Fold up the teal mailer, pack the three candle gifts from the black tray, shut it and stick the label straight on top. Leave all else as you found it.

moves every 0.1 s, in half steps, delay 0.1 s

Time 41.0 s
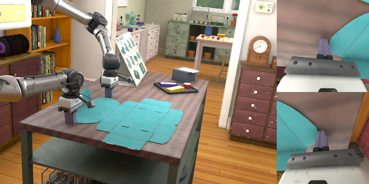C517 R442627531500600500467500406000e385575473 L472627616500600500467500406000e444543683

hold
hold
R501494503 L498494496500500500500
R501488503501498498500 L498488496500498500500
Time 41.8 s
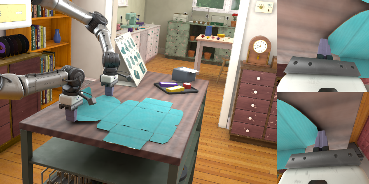C517 R442622531499600499468499405000e386573472 L472622615500600501468501405000e444541684

R505474518 L495476482
R504480515 L494480484
R499500497 L501500503
R493524481 L507524519
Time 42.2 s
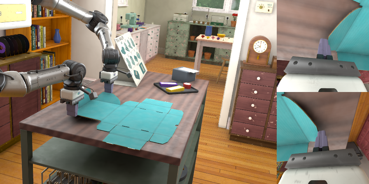C517 R443619533499600500468499405000e387573472 L471619614500600501468501405000e445540684

R492538480 L504538519
R496538492 L502538508e502508494
R502524504 L499522497
R505502511 L499502490
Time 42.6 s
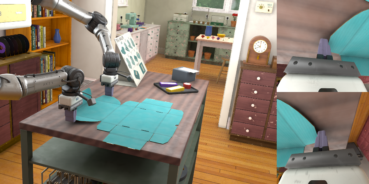C517 R442626530499600500468500405000e385574472 L472626616500600500468500405000e444542683

R505476513 L497478486
R506460516 L495460482
R508454524 L492454476
R510458531 L490458469
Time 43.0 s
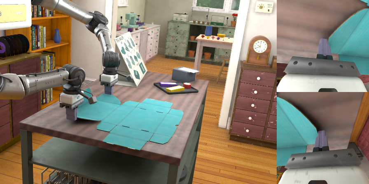C517 R443619533499600500468500405000e388573473 L471620613500600500468500405000e445540683

R513464538 L487464462
R516472544 L484472456
R515486549e530496535 L482486452
R517500550 L481500449
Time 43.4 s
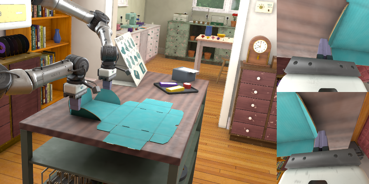C517 R446613542500600500468500405000e393573479 L469613605500600500468500405000e448540679

R515512549504500498500 L480512451496500502500
R514522548509500497500 L482522452491500503500
R513530542512500496500 L483530457488500504500
R513534538513500495500 L485536461488500504500
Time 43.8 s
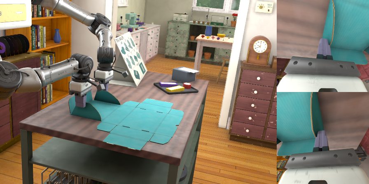C517 R449616550501600504468504405000e396575487 L466616596499600496468496405000e449545673

R509542530513500495500 L487542469487500505500
R505536518509500497500 L492538483489500505500
R495488487497500501500 L503490514503500499500e503486509
R484440453485498504500 L516440544515500496500
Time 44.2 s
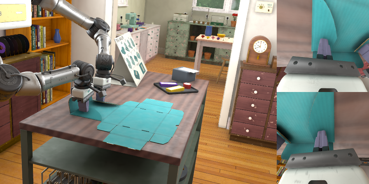C517 R450622554503599510468511406000e394577489 L464622592496599490468489406000e449548671

R484442419482500505500 L537440573517500492500
R492474401487500505500e488472432 L554474585513500495500
R519508400492500504500 L575506565508500498500
R557524408496500502500 L597524534
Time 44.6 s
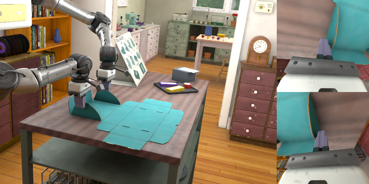C517 R448615538501600501468501405000e393571476 L472615606500600499468499405000e448540679

R580530414 L614530517
R582532418 L613532516
R577534422 L608534515e523510448
R574532427 L600532512e525510442
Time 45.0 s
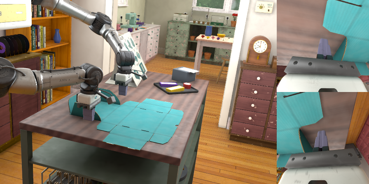C517 R464621521500600500468500405000e398567476 L495621610499600500468499405000e452542670

R549526456 L565526503
R520520492 L522520493
R503514517 L495514487
R504506522 L490506483
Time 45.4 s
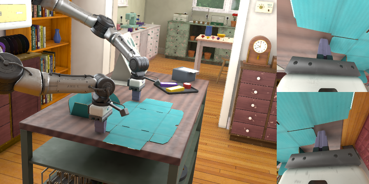C517 R473626513500600500468500405000e401566479 L506626611499600500468499405000e455544663

R508500517 L494500484
L497500493
hold
hold
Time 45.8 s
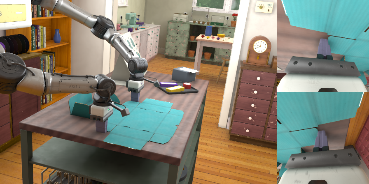C517 R474627516500600500468500405000e402566480 L505627609500600500468500405000e455545663

R499492504 L498492496
R497486505 L495486497
R487486505 L485488497
R470492509 L467492499
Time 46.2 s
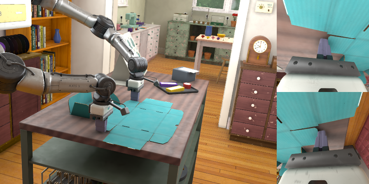C517 R473625516500600500468500405000e401566479 L504625609500600500468500405000e455544664

R442496511e465510467 L437496504
R418496515 L412496508
R408496515502498501500 L402496509500498500500
R407498517 L401496508
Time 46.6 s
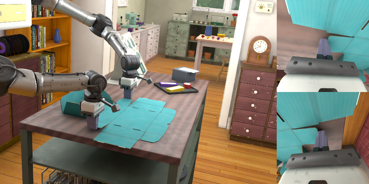C517 R458624518500600500468500405000e392568471 L488624611500600501469501405000e450543674

R408496515 L402496509e475494544
R407494517 L400496509e476492542
R407496517502498501500 L401496508e474496538
R412496516 L405496508498498503500e475500534
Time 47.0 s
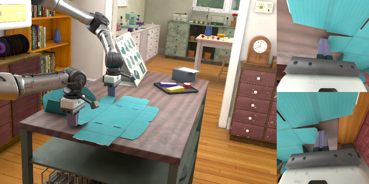C517 R441623520500600499469499405000e380571464 L471623613501600501469501405000e445542683

R433496513 L427496504
R459494511 L454494500
R483484510 L477486494
R495478514 L488478489
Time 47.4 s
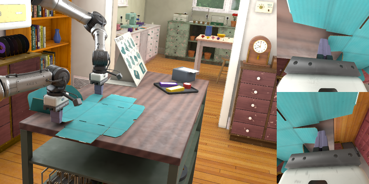C517 R429621521500600500469499405000e374572461 L458621614500600500470500405000e442542686

R502474516 L493474486
R502480516 L495480487
R497506498 L499506504
R490532479 L506534523
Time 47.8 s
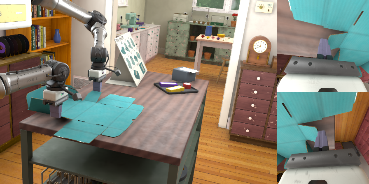C517 R429617523499600500470500405000e375572461 L457617612500600500470500405000e442541687

R490544479 L504546522500500500500
R495540489 L503538509
R503522502 L501520496
R505498511 L498498489
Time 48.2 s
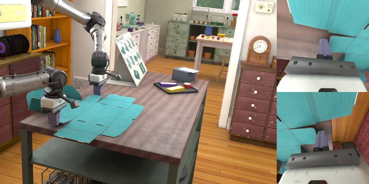C517 R428626520499600500470500405000e372573461 L458626615500600500470500405000e441544686

R506472516e516492501 L494474484
R507454519 L493454481
R510448528 L490448472
R511452537501500498500 L489452463
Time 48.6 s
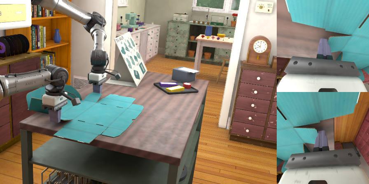C517 R429619523499600500470500405000e376572462 L457619612500600501470501405000e442542686

R515460546 L484460456e521496476
R516470552 L483470450
R518486556 L481486446
R518500556 L480500443497500501500
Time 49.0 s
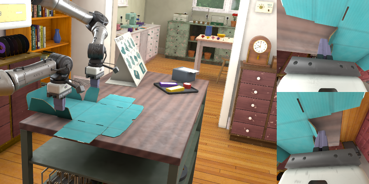C517 R432612532500600500470500405000e383573469 L454612603500600500470500405000e447543679

R518512556506500499500 L482514444494500501500
R516522554509500497500 L483522447491500503500
R515532549512500496500 L482532452489500505500
R513540542512500496500 L485540458488500504500
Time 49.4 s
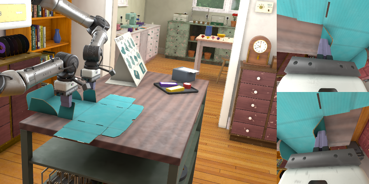C517 R435615544501600505470505405000e386577478 L451615591499600496470495405000e448549672

R509548533512500496500 L489548466488500504500
R505542518509500497500 L493542481491500503500
R493492481497500501500e499492480 L507492519503500499500e503484514
R483442440485500504500 L521442558513500495500e510450538
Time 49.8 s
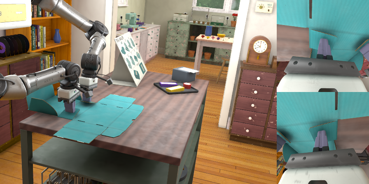C517 R437623549503599512470512405000e385578479 L449623586496599489470488405000e447552670

R488442407482500505500 L547442585516500494500
R501474392487500505500 L564474587515500496500
R538504400492500504500 L587504556
R580518417 L613518516
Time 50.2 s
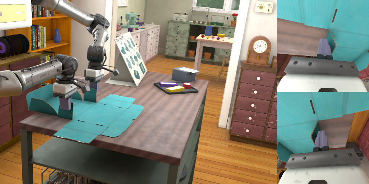C517 R436614530500600501470501405000e384572467 L459614602500600499470499405000e447542679

R606522429 L627522494
R604522432 L627522491e529500450
R602524431 L622526495e530502441
R601524433 L623524493e529506435
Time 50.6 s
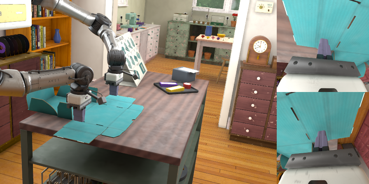C517 R457619515499600500470500405000e392567469 L485619602499600500470500405000e453543669

R595522438 L614522492
R582520447 L598518494
R556512463 L565514496
R532506481 L536508497
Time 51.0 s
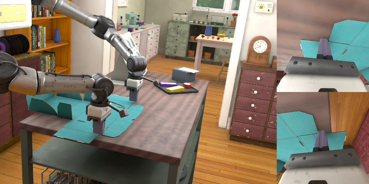C517 R476624503499600500470500405000e402562475 L507624602499600500470499405000e457545656

R512504493 L514506500
R504502498 L506502499
R503500499
hold
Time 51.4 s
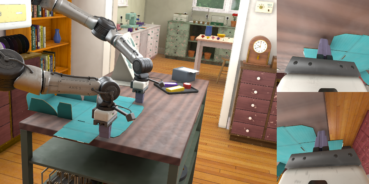C517 R479625501499600500470500405000e403562476 L511625601500600500470500405000e458546654

hold
hold
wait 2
R502500501
hold
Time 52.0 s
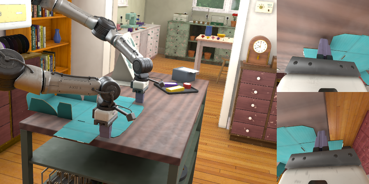C517 R479625501500600500470500405000e403562476 L511625601500600500470500405000e458546654

hold
hold
R503506499 L502508494
R505512503 L501514488
R508510513 L496510481
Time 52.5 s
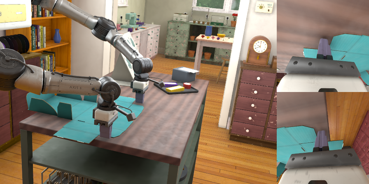C517 R480626502500600500470500405000e404562478 L511626600500600500470500405000e458546652

R508504520 L493502478
R506500516 L496500485
hold
hold
